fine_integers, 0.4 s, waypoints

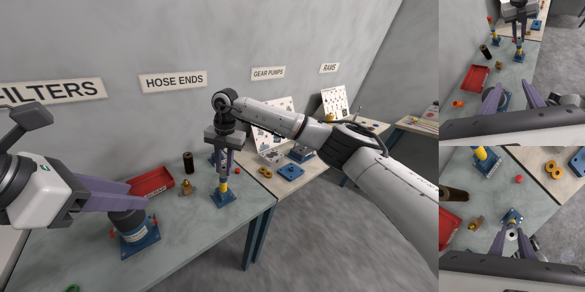R 552 -143 956, 0 0 -100, -64 -77 0, 30. L 409 110 1064, 41 -45 -79, -74 -67 0, 56. Base. Camera 157 -23 1328, 82 -21 -54, -25 -97 0
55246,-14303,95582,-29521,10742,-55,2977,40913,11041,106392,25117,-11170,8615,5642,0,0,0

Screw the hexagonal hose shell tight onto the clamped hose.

55054,-14250,95582,-22370,22072,-52,0,40868,11040,106412,25118,-11171,8622,5642,3,-3,-2
